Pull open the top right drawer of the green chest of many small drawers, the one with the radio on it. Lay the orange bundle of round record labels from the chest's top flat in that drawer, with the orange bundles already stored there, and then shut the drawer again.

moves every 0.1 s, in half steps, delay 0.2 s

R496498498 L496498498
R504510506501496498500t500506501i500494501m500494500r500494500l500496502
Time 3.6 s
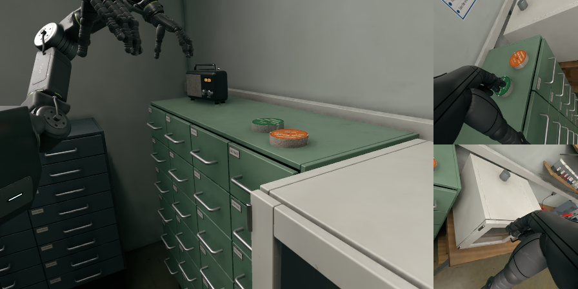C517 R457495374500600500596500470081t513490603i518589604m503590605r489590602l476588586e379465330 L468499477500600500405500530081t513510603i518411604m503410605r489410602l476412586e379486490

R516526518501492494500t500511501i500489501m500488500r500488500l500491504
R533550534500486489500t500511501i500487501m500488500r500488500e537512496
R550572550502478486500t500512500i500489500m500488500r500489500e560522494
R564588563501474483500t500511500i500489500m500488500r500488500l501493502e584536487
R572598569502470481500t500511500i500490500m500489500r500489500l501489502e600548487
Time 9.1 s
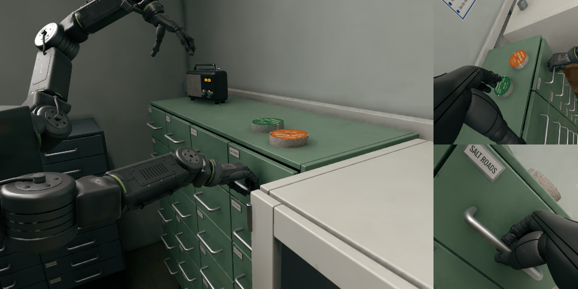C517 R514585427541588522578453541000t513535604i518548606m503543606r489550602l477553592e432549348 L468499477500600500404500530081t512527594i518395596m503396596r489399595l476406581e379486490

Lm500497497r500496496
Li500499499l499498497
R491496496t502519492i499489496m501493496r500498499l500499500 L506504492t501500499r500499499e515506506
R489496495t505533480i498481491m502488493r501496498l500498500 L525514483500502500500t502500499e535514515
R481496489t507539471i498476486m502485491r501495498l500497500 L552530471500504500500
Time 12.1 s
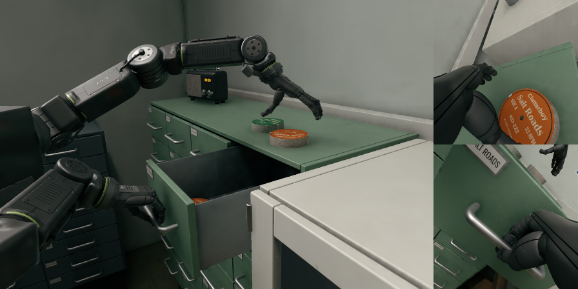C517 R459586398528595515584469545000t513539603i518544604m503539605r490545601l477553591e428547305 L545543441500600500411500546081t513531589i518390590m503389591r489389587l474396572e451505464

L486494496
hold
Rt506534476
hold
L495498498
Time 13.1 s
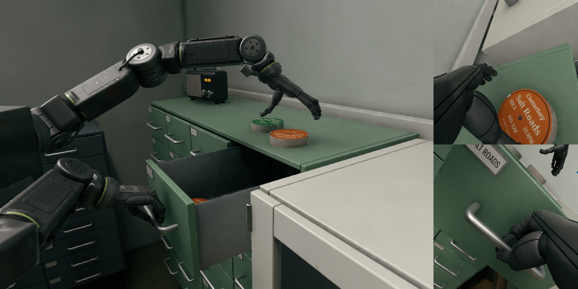C517 R459586398528595515584469545000t513539603i518544604m504539605r490545601l477552591e428547305 L544543441500600500411500546081t513529592i518393592m503392593r489392590l476401577e450505465

L495554502i500505504m500505504r500504504l500505504
L496546500t500499501i500505503m500505503r500505504l500507505
L495536498t499498502i500504503m500505504r500506504l500508505
Lt499497502i500505503m500505503r500506504
Rr500495498 Lt500496503m500504503r500506504l500505503
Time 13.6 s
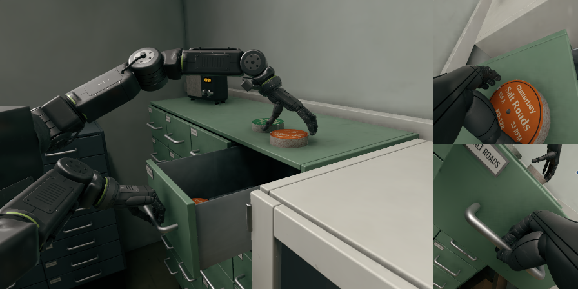C517 R459586399528595515584469545000t513539603i518544604m503539604r490545601l477552591e428547305 L544553441500600500411500546081t513525595i518400597m503399598r489399596l477413586e451508467

Lt500495503i500504503m500505503r500506503l500505502
Rl501496499 Lt500495503i500504503m500505503r500506503l499505502
Lt500495503i500504503m500505503r500506503
Lt500495503i500507504m500505503l500504502
Lt500499500i500507503m500505502r500505501l500508502
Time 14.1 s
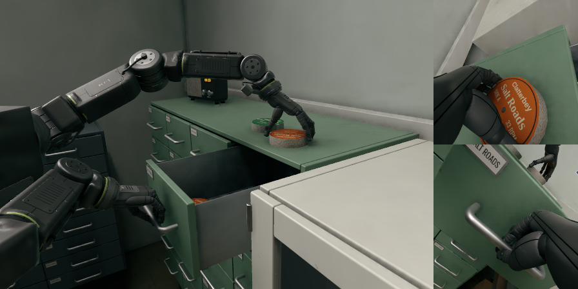C517 R459586399528595515584469545000t513539603i518544604m503539604r489545601l477552591e428547305 L544554441500600500411500546081t513518599i518406602m503407603r490408601l476421590e451508468

Lt500496502i500504502m500501500r500505500l500502500
Rt506533477 L494500499t500487504i500506502m500501500l500490496
Lt499477506i500508503m500502500l500488495
Lt499474505i499512503m500506500r500503501l500493497
Lt498479504i499514504m500509501r500507502
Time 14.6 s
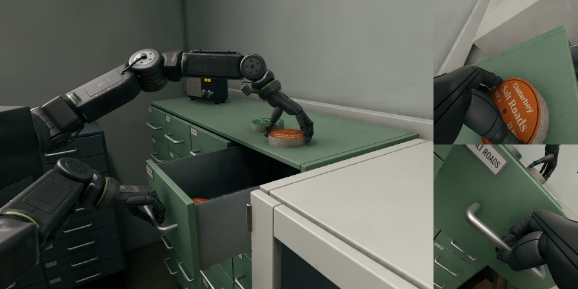C517 R459586399528595515584469545000t513539603i518544604m503539604r489545601l477552591e428547305 L544554441500600500411500546081t514515601i518407603m503407604r489412601l476416588e451508468

Rr501495498 Lt498481503i499516504
Li499515505m501510502r501508502
L495498498t497481503
L495492498
Rr501494497 L495476498
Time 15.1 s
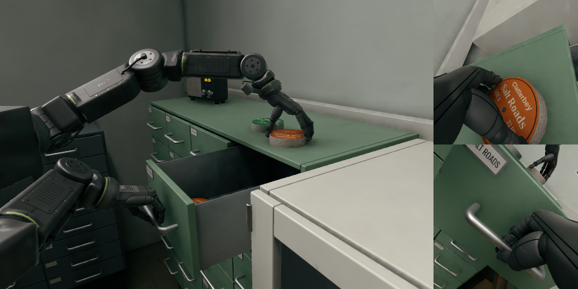C517 R459586399528595515584469545000t513539603i518544604m503539604r489545601l477552591e428547305 L544554441499600500411499546081t514513602i518406602m503407604r489411602l477417588e451508467

Rm501490494 L495456498
L495436498t496482503i499516505r501507502
L493428497
L493438497
L493458497
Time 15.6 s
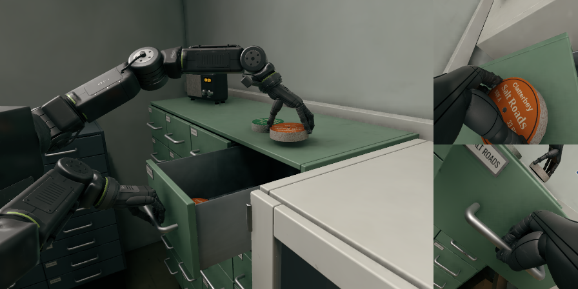C517 R459586399528595515584469545000t513538603i518544604m504539604r490544601l477552591e428547305 L544546441500600500411500546081t514514602i518407602m503407604r489411602l477416588e450506466

Lt496483503r501506501
hold
hold
L491496496
L473498488501504498500
